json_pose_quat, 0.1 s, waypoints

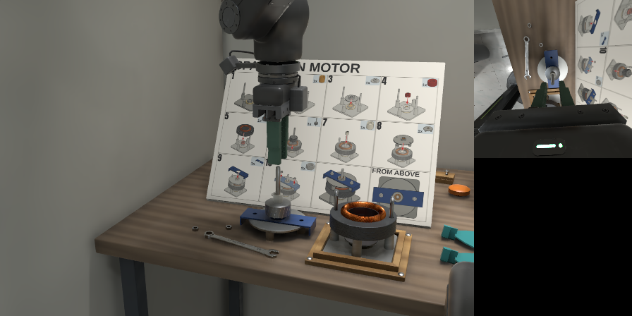R 337 404 135, 0 0 -100, 100 1 0, 24. Base. Camera -423 157 383, 88 37 -30, 38 -92 -2
{"arm": {"position": [0.337, 0.404, 0.135], "rotation": [0.000, 0.705, 0.709, 0.001], "gripper": 0.024}, "base": [0.000, 0.000, 0.000]}

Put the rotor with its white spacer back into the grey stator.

{"arm": {"position": [0.337, 0.404, 0.131], "rotation": [-0.003, 0.701, 0.713, 0.001]}}
